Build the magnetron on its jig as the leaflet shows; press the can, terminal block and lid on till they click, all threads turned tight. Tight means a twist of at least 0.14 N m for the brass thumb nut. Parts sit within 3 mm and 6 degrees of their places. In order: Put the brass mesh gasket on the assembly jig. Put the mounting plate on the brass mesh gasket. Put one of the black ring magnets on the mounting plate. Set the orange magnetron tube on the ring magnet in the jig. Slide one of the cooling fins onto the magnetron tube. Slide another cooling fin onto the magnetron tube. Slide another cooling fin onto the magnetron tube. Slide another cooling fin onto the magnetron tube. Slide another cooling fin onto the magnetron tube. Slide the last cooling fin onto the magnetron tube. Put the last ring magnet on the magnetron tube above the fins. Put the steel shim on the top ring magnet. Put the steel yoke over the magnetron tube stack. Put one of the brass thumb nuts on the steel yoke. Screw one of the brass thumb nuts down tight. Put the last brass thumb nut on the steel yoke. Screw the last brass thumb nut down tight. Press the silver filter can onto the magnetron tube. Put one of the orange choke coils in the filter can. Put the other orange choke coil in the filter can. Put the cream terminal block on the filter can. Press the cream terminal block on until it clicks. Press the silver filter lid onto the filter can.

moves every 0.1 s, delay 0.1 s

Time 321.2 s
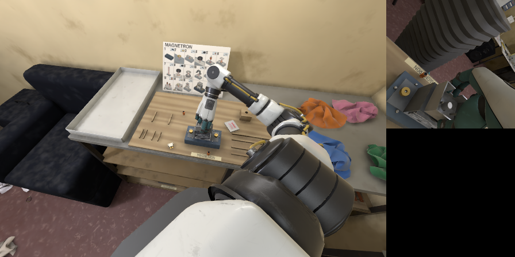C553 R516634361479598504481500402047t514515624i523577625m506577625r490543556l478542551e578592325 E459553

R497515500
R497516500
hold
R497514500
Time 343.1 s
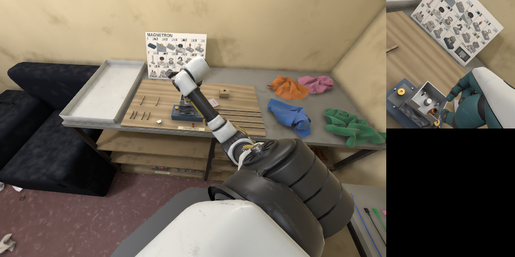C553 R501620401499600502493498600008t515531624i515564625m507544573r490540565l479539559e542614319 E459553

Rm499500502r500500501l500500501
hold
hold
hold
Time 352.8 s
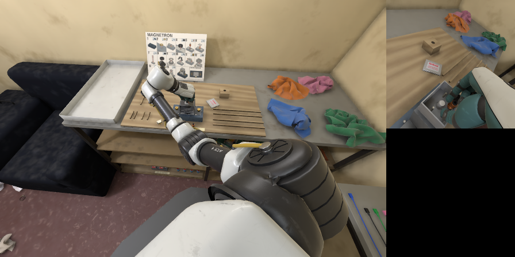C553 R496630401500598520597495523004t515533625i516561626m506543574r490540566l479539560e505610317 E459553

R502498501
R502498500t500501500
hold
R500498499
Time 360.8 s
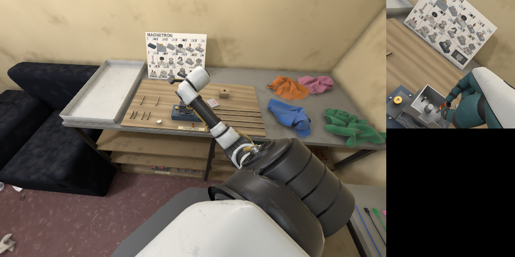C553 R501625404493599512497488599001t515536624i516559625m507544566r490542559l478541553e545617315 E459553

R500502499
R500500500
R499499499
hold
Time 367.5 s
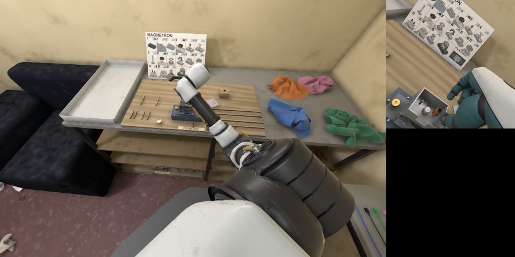C553 R501619404494599513498487599013t515527625i515566626m506544574r490540566l479539559e545616317 E459553

R504501464499492497500
R505515455499490496500
R505523454499490497500
R504533462499492498500
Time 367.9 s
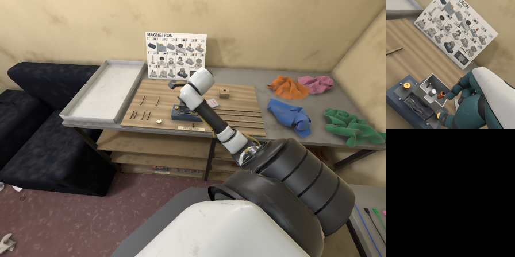C553 R503623389497599511486488598014t515526625i515567626m506544574r490540566l479539559e555619309 E459553

R503541472499495498500
R501545485500497499500
R499545494
R499540499
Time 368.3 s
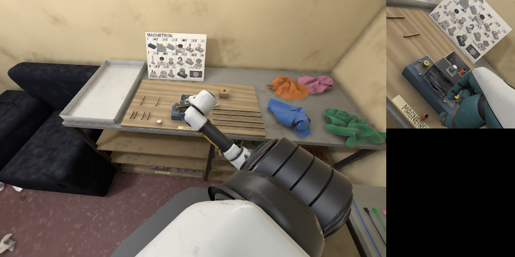C553 R504640382498599511480489597014t515526625i515567626m506544574r490540566l479539559e559624296 E459553

R499532500
R499523500
R499516499
R499508499
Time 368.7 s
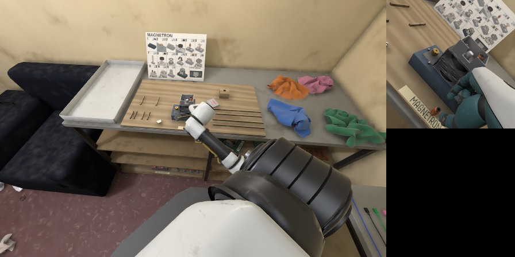C553 R504651382498599511480489597014t515526625i515567626m506544574r490540566l479539559e558626291 E459553

hold
hold
hold
R499505500
R498512500
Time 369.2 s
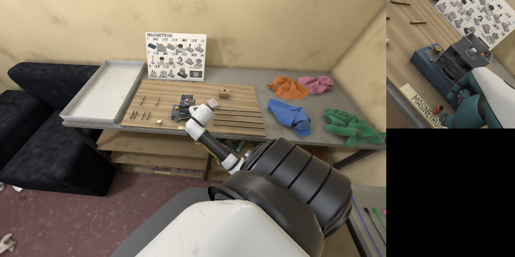C553 R504653382498599511480489597014t515526625i515567626m506544574r490540566l479539559e557626290 E459553

R498514499
R499510499
hold
hold
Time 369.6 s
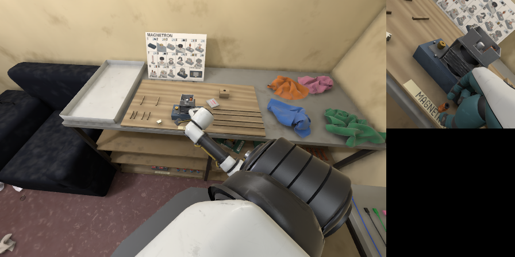C553 R504658382498599511480489597014t515526625i515567626m506544574r490540566l479539559e556627289 E459553

R499499499
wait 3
Rt500507500i500493500
hold
Ri501493500
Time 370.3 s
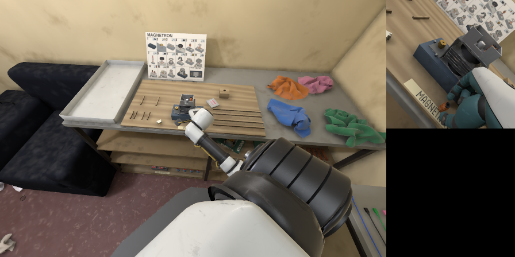C553 R504658382498599511480489597007t515531625i515562626m506544574r490540566l479539559e556627288 E459553

Rt500506499i501493499
Rt500506500i501493500
Rt500503499i500497499
Rt501507498i501493498m500500499r500500499
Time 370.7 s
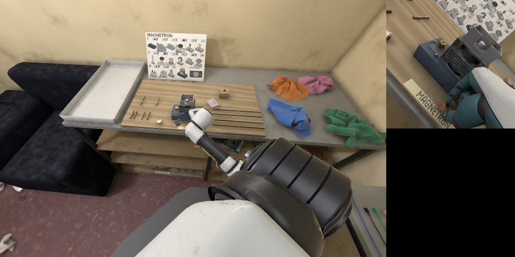C553 R504658382498599511480489597002t514534625i516558627m506544574r490540566l479539559e556627288 E459553

Rt502511496i502489495m500500497r500500497l501500498
R499498500t502513496i502488496
R499496500t502513496i502487496m500500497r500500497l501501497
R499493500m500500497r500500497
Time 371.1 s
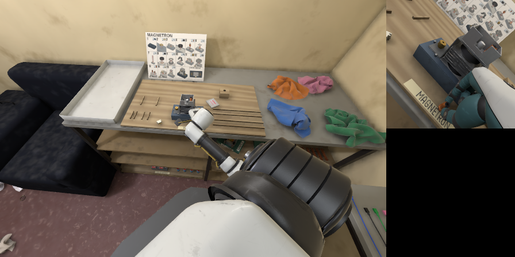C553 R504657382498599511480489597001t515535624i516557626m506544571r490540563l479539557e556627289 E459553

R499488499m500500497l501500498
R499482499m500500497r500500497l500500498
R499471499
R499459500m500500497r500500497l500500498
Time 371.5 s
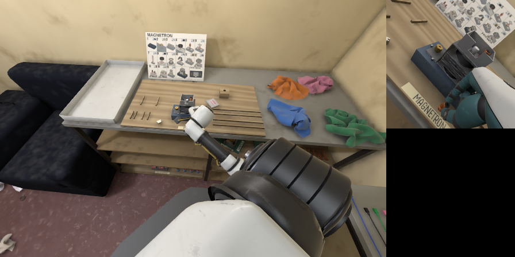C553 R504651382498599511480489597001t515534625i516557626m506544568r490540560l479540554e557626291 E459553

R498449502500501500500
R495446506499503500500m500500497r500501498l500501498
R490447515499508499500
R486451524500512499500m500500497r499501499
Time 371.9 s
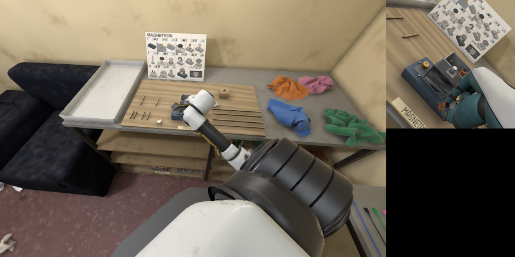C553 R502631385498599511485489598001t515534625i516557626m506544565r491541557l479540552e553623302 E459553

R481460532500516500500
R479467537500518500500m500501498r499501499l500501499
R478477537500519500500
R480486534501518499500
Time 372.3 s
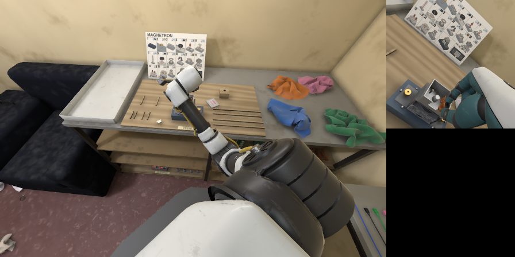C553 R495618398500599510508490599002t515534625i516557626m507545563r490542556l478541551e528619314 E459553

R485503524501513499500
R491517514501508500500
R497522505
R500517501
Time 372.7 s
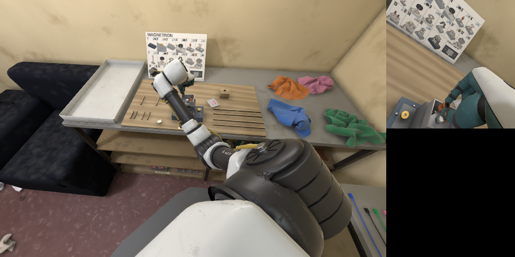C553 R491622406502599511521489597002t515534625i516557626m507545562r490542556l478542551e519616315 E459553

R500508499
R500502498
hold
hold
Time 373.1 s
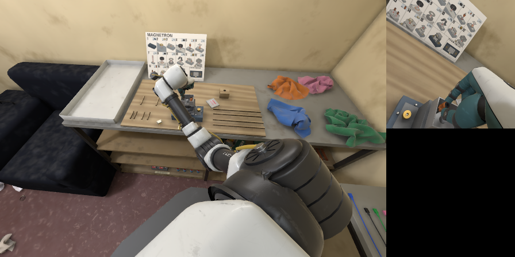C553 R491625406502599511521489597002t515534625i516557626m507545562r490542556l478542551e520617314 E459553

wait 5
R501498498
R501498497499500500500
R501499497
hold
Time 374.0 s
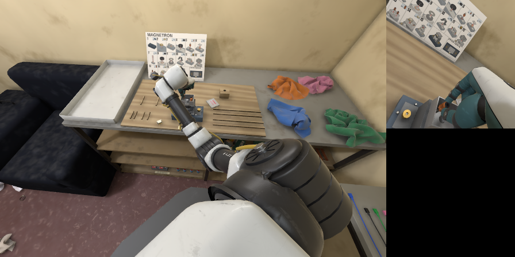C553 R492625405502599510521490597002t515534625i516557626m507545562r490542556l478542551e520617315 E459553

R501500498500501499500
hold
R500500499500500500500
hold
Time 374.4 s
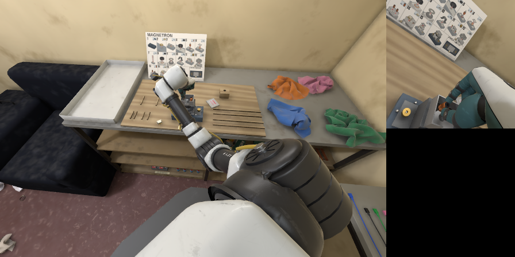C553 R492626405503599510522490597002t515534625i516557626m507545562r490542556l478542551e520617314 E459553

R499499499
R499499498
R499499497
R500499497
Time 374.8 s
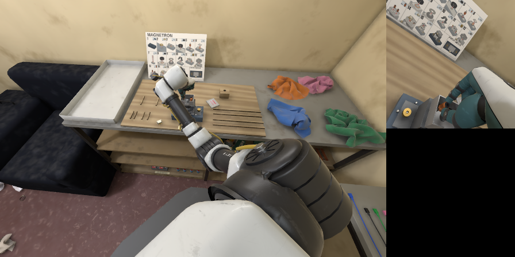C553 R492626405502599510521490597002t515534625i516557626m507545562r490542556l478542551e520617314 E459553

R501498498
R502498499
R501499500
R499499500
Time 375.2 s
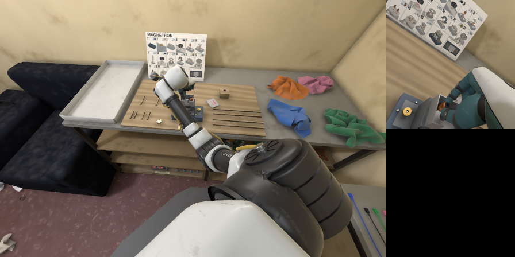C553 R492626405502599510521490597002t515534625i516557626m507545562r490542556l478542551e521617314 E459553

R498499499
R499499498
R500502498
R500505498
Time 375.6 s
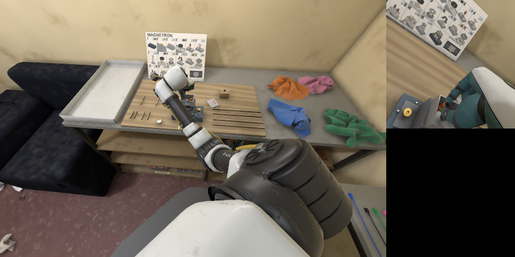C553 R492627405502599510521490597002t515534625i516557626m507545562r490542556l478542551e520617314 E459553

R500506498t503513496i502488495r500501499
R500505498
R500502499
R500500499
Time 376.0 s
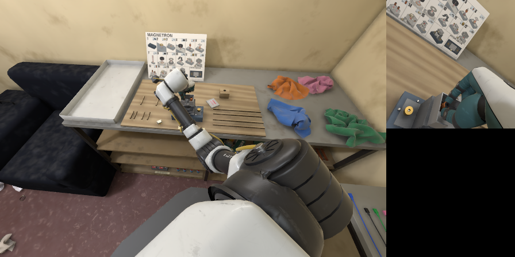C553 R492629405502599510521490597002t515534625i516557626m507545562r490543556l478542551e521618313 E459553

hold
hold
Rt501507498i501494498
Rt499500500i500499500
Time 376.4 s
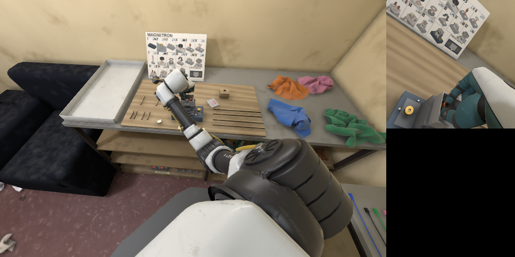C553 R492630405502599510521490597002t516534625i516557625m507545562r490543556l478542551e521618313 E459553

R500498498t500498500i500502500
Rt500496500i499504500
Rt500494500i499509500m500500502r500499502l500499501
Rt500494500i499511500m500497504r500497503l500499503
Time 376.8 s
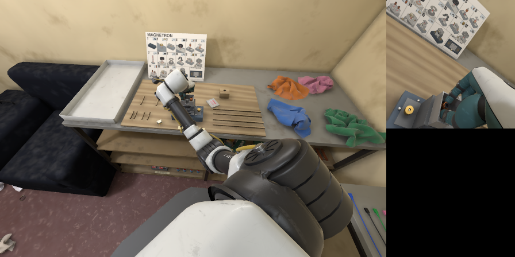C553 R492630405502599510521490597007t515530625i516558625m507545563r490542556l478541551e521618313 E459553

Rt500498499i499512500m500499505r500498506
Rt500498500i499513501m500499508r500499504l501498506
Ri498513502r500500503l501499504
Rt499495501i498513502m500500505r500500502l500500503
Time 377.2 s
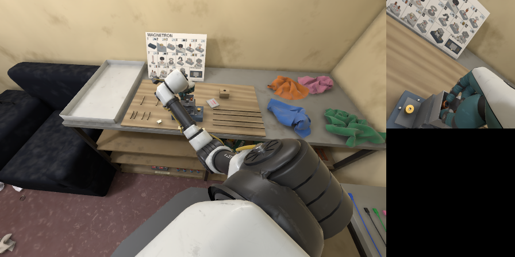C553 R492630405502599510521490597006t516532624i516561623m507543571r490540561l478539557e521618313 E459553

Rt499494501i498513503r500500502l500500502
Rt499493501i498514503m500500502r500500502
R500499499t499492501i498515503r500500502
Rt499491501r500500502l501500501
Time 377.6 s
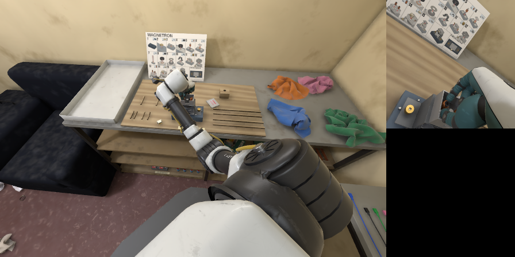C553 R492629405502599510521490597005t516532623i516562624m507543574r490540564l478539559e521618313 E459553

Rt498490501i497516502r500500502
R500498500t498489502
R500497501t498488502i497517502
R500495501t498487502
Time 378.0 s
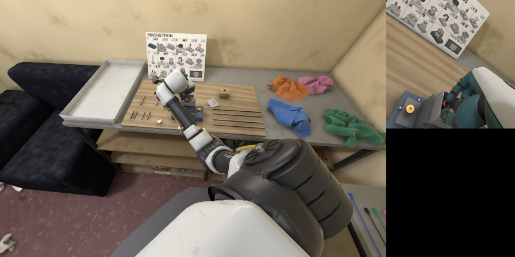C553 R492629405502600510521490597006t515532623i515563625m507543574r490540566l479539559e521618313 E459553

R501493501t499486502i497518502
R501491501t499485502
R501489502i497519502
R500488501t498485502
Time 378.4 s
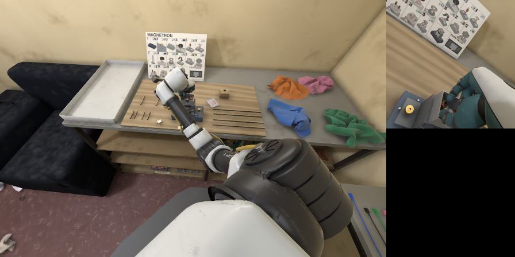C553 R492628405502600509521490597011t515528624i515565625m507543574r490540566l479539559e521618314 E459553

R500487499i498518501
R499484499t500501500i501496500
R497483498500496499500t501507499i502487499
R494487496499490498500t501509499i502486499
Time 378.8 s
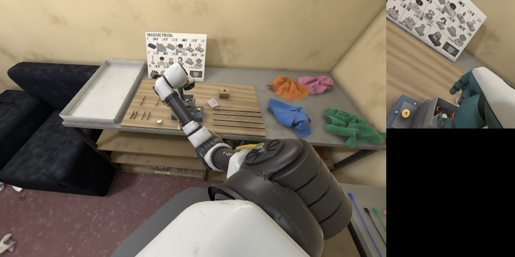C553 R491622406503599510520490598023t514521625i514575627m507543574r490540566l479539559e519616316 E459553

R492494494499485497500t501507499i501491499
R491498493499484497500
R492500494500485498500
R493500495500487498500
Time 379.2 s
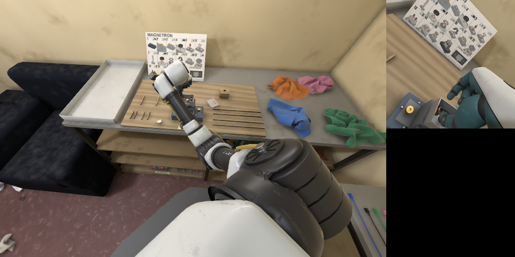C553 R488622404505599509499491600012t515527624i515566626m507543574r490540566l479539559e521617315 E459553

R494500496500490499500
R495499496499493499500
R497499497500495499500
hold
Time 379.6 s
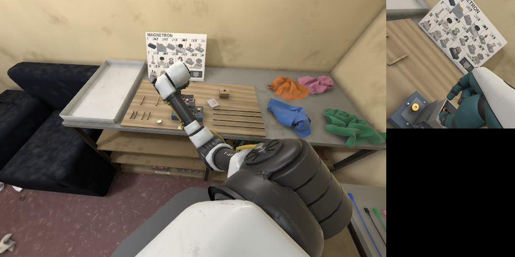C553 R486622403505599509488492599012t515528624i515566626m507543574r490540566l479539559e521617315 E459553

hold
hold
R500486498t500494500i500506500
R499476498500498500500
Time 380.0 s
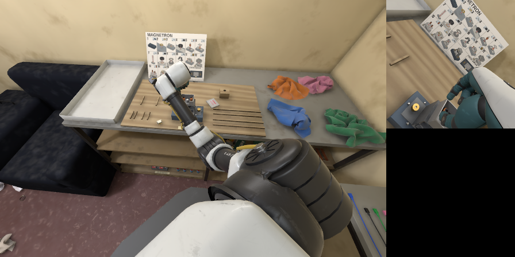C553 R486621403505599509487491599013t515527624i515567626m507543574r490540566l479539559e521617315 E459553

R495481496500491499500
R491497494500484497500
R489508493500481496500
R489511493500480496500
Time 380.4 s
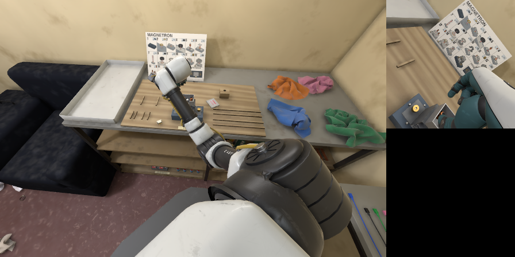C553 R484618402507599510470492595021t515522624i515572626m507543574r490540566l479539559e522616317 E459553

R489512492500480497500
R489512492501480497500
R489512492501480497500
R489512492502479497500
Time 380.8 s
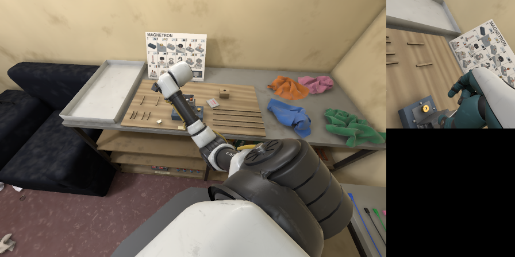C553 R479624399508599513444494583021t515522624i515572626m507543574r490540566l479539559e524618315 E459553

R489512492502480497500
R489512492502480497500
R488512492502480497500
R489512493502480497500
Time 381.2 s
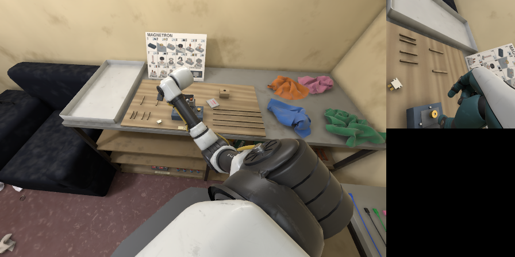C553 R475629397509598518423495564021t515522624i515572626m507543574r490540566l479539559e526619313 E459553

R489512492502480497500
R489512492502480498500
R489512492503479498500
R490512493503480498500
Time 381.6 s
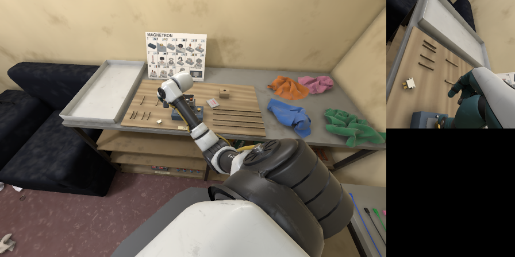C553 R470635395506597523408496540021t515522624i515572626m507543574r490540566l479539559e527619313 E459553

R490512492503480498500
R489512492503480499500
R489512492503480499500
R490512493503480499500
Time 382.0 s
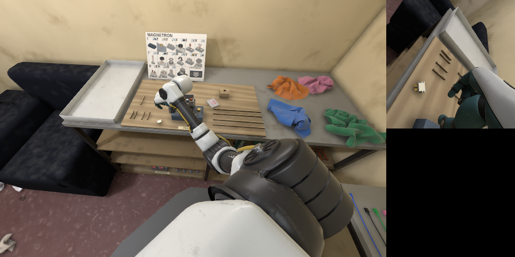C553 R466640392502596529401498513021t515522624i515572626m507543574r490540566l479539559e527619313 E459553

R490512493504480499500
R490512492504480500500
R490512492504480500500
R490512493503480500500
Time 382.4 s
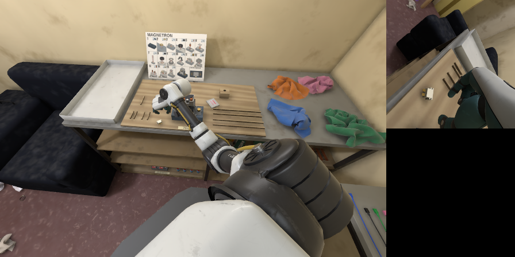C553 R462646390494594533401499485021t515522624i515572626m507543574r490540566l479539559e526619314 E459553

R490512493503480500500
R490511493503481500500
R492509494503484500500
R494508495503487501500
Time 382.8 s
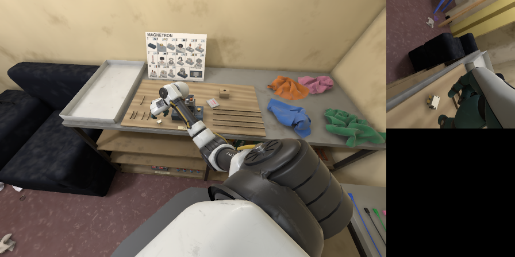C553 R458651388485593534408500461021t515522624i515572626m507543574r490540566l479539559e523617315 E459553

R496510496502491501500
R498512497501495500500
R499507498
R500502499
